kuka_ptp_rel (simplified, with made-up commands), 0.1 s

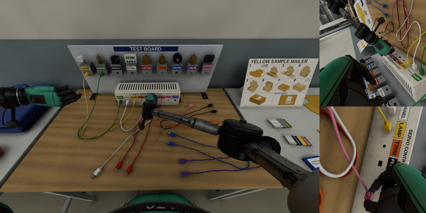R joints 58 7 -82 70 -3 -66 17, 605 10 58, 52 -61 -61, 72 69 -7, 3, tips 15 34 124, 16 60 125, 7 44 70, -10 40 61, -21 40 56. L joints -9 63 18 98 128 -64 -150, 488 366 244, 88 -29 -37, 33 94 6, 12, tips 16 -28 124, 15 -66 125, 7 -43 74, -10 -40 66, -22 -39 59. Torso joints 310. Base. Head 0 43. Camera 109 0 566, 69 0 -73, 0 -100 0

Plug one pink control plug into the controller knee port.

R: GRIP(0.0)
R: SET_index({index_x 0.1, index_y -0.1, index_z -0.9})
R: SET_middle({middle_x 0.0, middle_y 0.1, middle_z -1.1})
